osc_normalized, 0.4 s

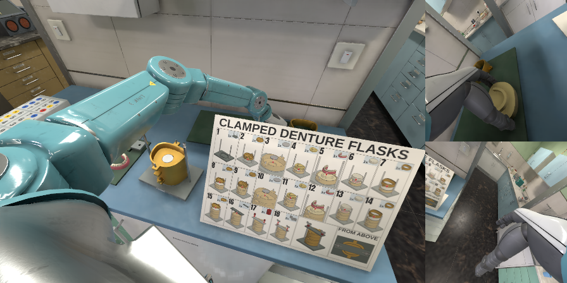R 251 -468 434, 0 0 -100, 100 1 0, 96, tips 15 -12 123, 21 106 124, 4 106 125. L 647 209 30, 0 -1 -100, -84 54 0, 90, tips 15 6 124, 24 -100 125, 6 -98 125. Base. Head 40 44. Camera 110 53 524, 55 46 -70, 64 -77 0

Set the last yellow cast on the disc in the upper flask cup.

[0.000, 0.000, 0.000, 0.000, 0.000, 0.000, -1.00, 0.000, 0.000, 0.000, 0.000, 0.000, 0.000, 0.000, 0.000, 0.000, 0.000, 0.000, 0.000, 0.000, 0.000, 0.000, -0.47, 0.009, -0.154, 0.007, -0.005, 0.080, 0.012, -0.001, 0.049, 0.000, 0.000, 0.000, 0.000, 0.000, 0.000]
